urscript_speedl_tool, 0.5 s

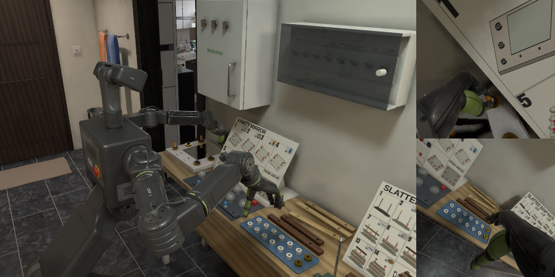R 166 624 923, -1 100 0, 84 1 55, 96, tips 15 -12 123, 21 106 124, 4 106 125, -13 107 122, -28 104 102. L 90 765 1693, 1 100 1, -83 2 -56, 2, tips 16 -34 124, 16 -57 126, 6 -45 65, -10 -42 58, -22 -41 52. Base. Camera 831, 0 38 92, 100 0 0

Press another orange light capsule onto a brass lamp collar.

speedl(in_tool([0.000, 0.000, 0.000, 0.00, 0.00, 0.00]), a=5) # right
rq_move(0) # right
set_thumb([0.000, 0.000, 0.000]) # right
set_index([0.000, 0.000, 0.000]) # right
set_middle([0.000, 0.000, 0.000]) # right
set_ring([0.000, 0.000, 0.000]) # right
set_little([0.000, 0.000, 0.000]) # right
speedl(in_tool([0.000, 0.000, 0.000, 0.00, 0.00, 0.00]), a=5) # left
rq_move(235) # left
set_thumb([-0.002, 0.027, 0.005]) # left
set_index([-0.005, -0.027, 0.006]) # left
set_middle([0.000, 0.000, 0.000]) # left
set_ring([0.000, 0.000, 0.000]) # left
set_little([0.000, 0.000, 0.000]) # left
set_base([0.000, 0.000, 0.000])
